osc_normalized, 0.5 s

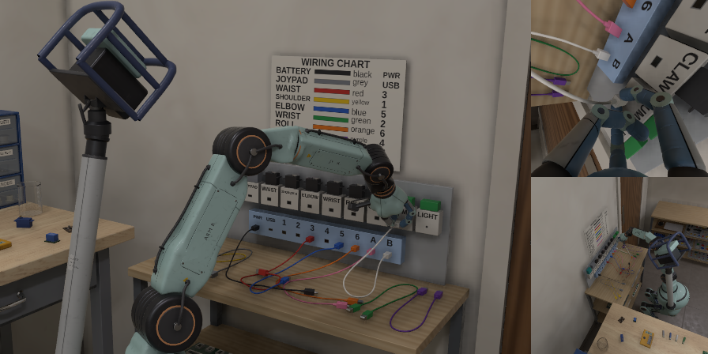R 620 -248 168, 67 -2 -75, 74 -4 67, 20, tips 0 28 101, 12 1 142, -14 2 143. Base. Camera -941 -800 652, 83 51 -22, 53 -85 1

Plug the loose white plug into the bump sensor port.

[0.024, 0.001, -0.003, 0.000, 0.000, 0.000, 0.92, 0.000, 0.000, 0.000, 0.000, 0.000, 0.000, 0.000, 0.000, 0.000, 0.000, 0.000, 0.000]
